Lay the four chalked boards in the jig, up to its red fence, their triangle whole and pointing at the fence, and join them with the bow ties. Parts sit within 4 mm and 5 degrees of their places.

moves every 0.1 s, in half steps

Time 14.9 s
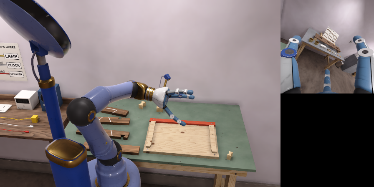C530 R545658492593513465467485407142t500418647i571541647m429541647e447631445

hold
R500494500
R500482500e500482500
R500464500e500464500
R500452500e500454500
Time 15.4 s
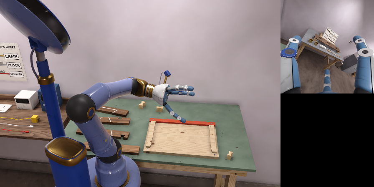C530 R545653491593513465467485407142t500418647i571541647m429541647e447628445

R500446500e499456499
R500450500e500456500
R500454500e500456500
R501464501e501456501
R500478500e502464504
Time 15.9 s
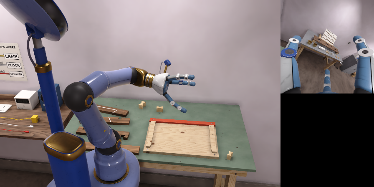C530 R545641491593513465467485407142t500418647i571541647m429541647e447616445

hold
hold
hold
hold
hold
B499497504
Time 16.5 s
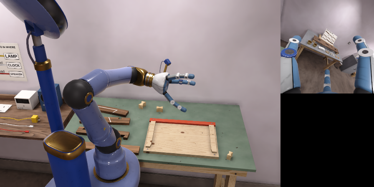C530 R545640492593513465467485407142t500418647i571541647m429541647e447614445

B498490514
B496481528
B495471541
B494464552
B493459559
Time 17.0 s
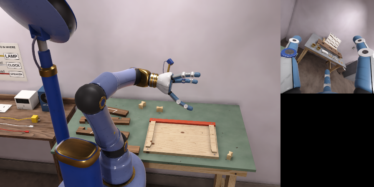C530 R551640495597513478480485403142t500418647i571541647m429541647e458614437

B493456563
B493455563
B493458560
B494463553
B495470543
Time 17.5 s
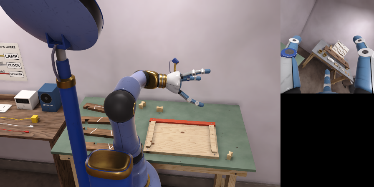C530 R560640501599513497499485401142t500418647i571541647m429541647e482614425

B496479530
B497489515
hold
hold
hold
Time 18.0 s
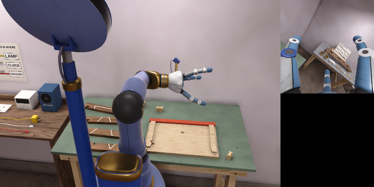C530 R562640503599513503504485401142t500418647i571541647m429541647e489614423

hold
hold
hold
Rt500489495i509505495m501500499
Rt500479488i514508492m512493504
Rt500480487i514508491m515491505
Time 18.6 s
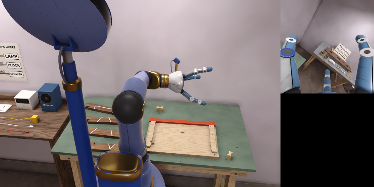C530 R562640503599513502504485401142t500407641i578545643m433539647e488614423

Rt500487490i512507491m515491504
Ri510506492m515491503
Rm515491502
Ri503502497m515491501
Rm515491500
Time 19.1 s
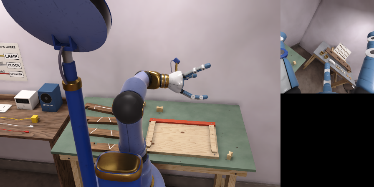C530 R562640503599513502504485401142t500394631i592553633m454526653e488614423

Rm514492499
Rm511494498
Rm508496498
Rm506497498
Rm505497497
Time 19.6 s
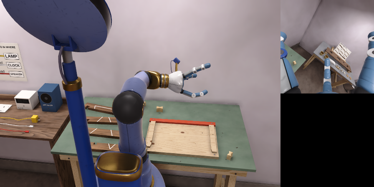C530 R562640503599513502504485401142t500394632i592553632m473516650e488614423

R499502507500498500500m504497497
R494508524497492500500m504498497
R487516550493484499500
R480526576487476499500
R468540601483468501500
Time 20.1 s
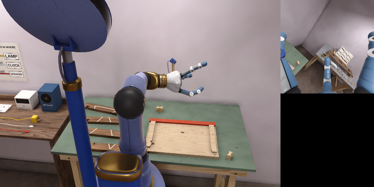C530 R559643513598513512514480403142t500394632i592553632m479513647e489612428

R452556621482460502500t500500501
R433578636478452504500t500501501
R411602646472446507500t500500501
R388626644465440512500t500499499
R364654633460434515500
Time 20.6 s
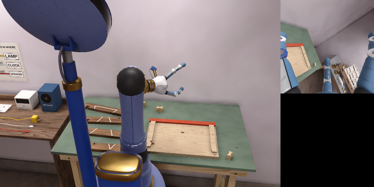C530 R539666549585524547553461424142t500394632i592553632m479513647e490606452

R340682609454432518500t500499499
R318706576447428522500
R291720546439416523500
R273694524434398516500e454526596
R290630512445388504500e464518554
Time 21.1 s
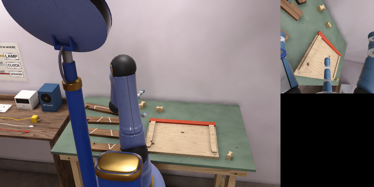C530 R489718569536563569587451499142t500393631i592553632m479513647e480610484

R327568497459386495500e482508516
R364538477465390488500e496500502
R389530462468394479500e499500499
R408528452470396470500e499500501
R431524448476400464500
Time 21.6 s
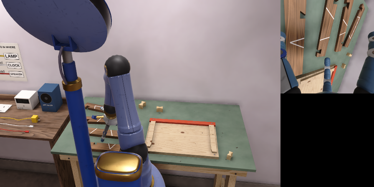C530 R452733562487584553536454581142t500393631i592553632m479513647e476611487

R452520449481406461500
R471516455485414460500e496502507
R488514465487422458500
R505510477491432459500
R509506484494440462500
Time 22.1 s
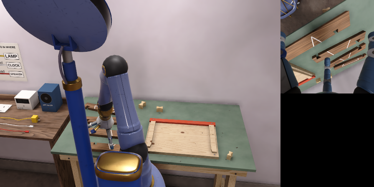C530 R446737551489595530455468583142t500393631i592553632m479513647e473612489

R512500492495450466500e496504504
R515498498497460470500e499504504
R516498503500470476500e497502503
R510498504500480482500
R506498503501488490500
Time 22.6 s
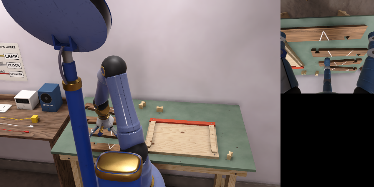C530 R450737550503596527424485563142t500393631i592553632m479513647e472613489

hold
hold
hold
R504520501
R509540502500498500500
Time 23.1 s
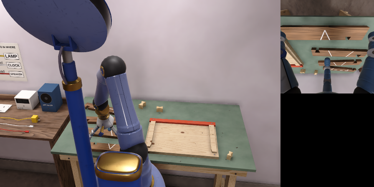C530 R450737550504596528422486561142t500393631i592553632m479513647e471613490

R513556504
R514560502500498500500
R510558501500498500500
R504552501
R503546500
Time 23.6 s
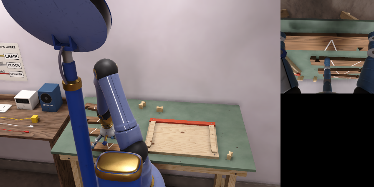C530 R453752551504596527421486560142t500393631i592553632m479513647e462620499

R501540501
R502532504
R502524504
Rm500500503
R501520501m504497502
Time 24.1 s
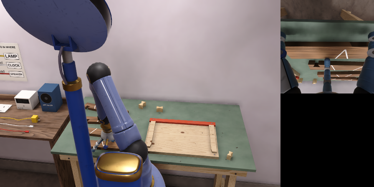C530 R454758552504595530421485559142t500393631i592553632m479512643e455624501

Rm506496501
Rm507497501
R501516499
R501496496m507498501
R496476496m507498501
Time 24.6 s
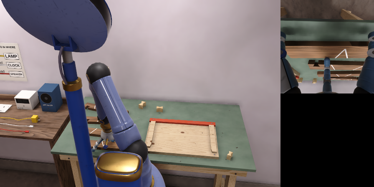C530 R453758552504595530421485559141t500393631i592553632m480511644e456624501

R471466511m506499501
R450468525497502500500m496502503
R448482531m493503502
R459492525500502500500
R478496512m496501500
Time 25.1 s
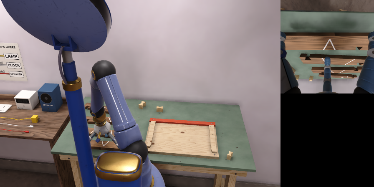C530 R444752557505596528421487560141t500393631i592553632m481512647e460623502

hold
R500498503
hold
R500500500
hold
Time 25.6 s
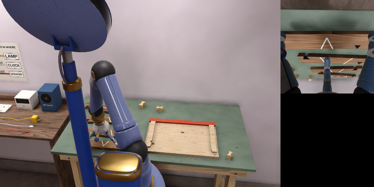C530 R443752558505596528422486560142t500393631i592553632m479512647e460623502

hold
hold
R501514499
R503530497
R501536499
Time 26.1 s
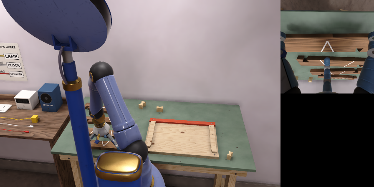C530 R443756557504596528422486560142t500393631i592553632m479512647e458624503

R500532500
R501526501
R502520504
hold
hold
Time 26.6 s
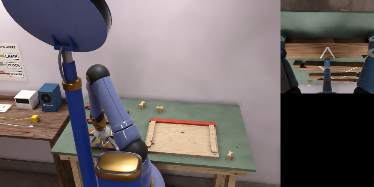C530 R443761558504596528422486560142t500393631i592554632m479512647e454628506

Rt500501501
hold
Rt500501500m506496501
Rt500503502
Rt500505504i500499500m507496500
Rt500509507i500499501m509495499
Rt500509507m509495498
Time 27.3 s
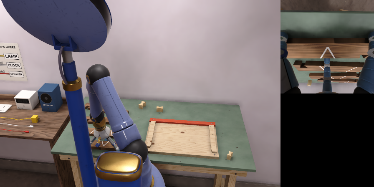C530 R443761558505596528422486560135t500396634i593553632m486508648e454628506

Rt500509507m510495497
Rt500506505i499500500m511494495
Rt500503502i499501499
Rt500498498i500503498
Rt500493493i498503499
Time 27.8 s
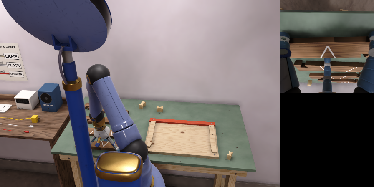C530 R443761558505596528422487561134t500397635i594553630m489507648e454628506

Rt500490491i496503501
Rt500492492i494502504
Rt500499498i493501505
R500498500
R500484500
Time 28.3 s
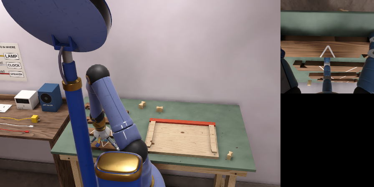C530 R443761558504596528421486560138t500388626i592556631m490505647e454628506

R500470500
R500460500
R500462500
R500476500
hold
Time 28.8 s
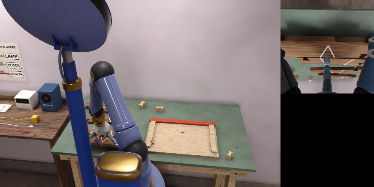C530 R443753558504596528422486560137t500388626i591555632m490505647e459623502

hold
hold
R514476502499512501500
R531456507499526501500
R553452510500542500500
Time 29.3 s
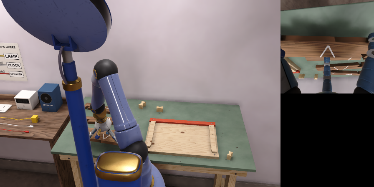C530 R446749559506596527427486567137t500388626i591555632m490505647e463621501

R566462514499554499500
R573474515499560499500
R576484515500562500500
R576490515500562500500
R576492515499560499500
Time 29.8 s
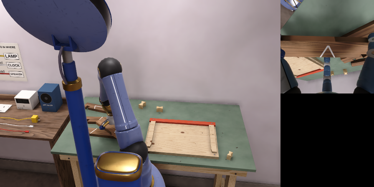C530 R467742562520596519477486596137t500388626i591555632m490505647e467619500

R577494516500560497500
R576494515500560497500
R576494515500562500500
R577494516500562500500
R577496516500560500500
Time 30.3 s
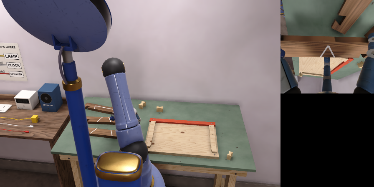C530 R485741566527596507527486595137t500388626i591555632m490505647e470622506

R576498515499560499500
R576498515499560499500
R579498514501560499500
R579500514501560499500
R577500516501560499500
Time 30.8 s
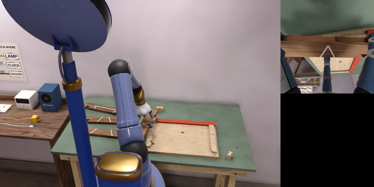C530 R507741569526596489577486563137t500388626i591555632m490505647e475627515

R577502516500560500500
R579504514500560500500
R579504514500560500500
R579504514501560501500
R579506514503560500500
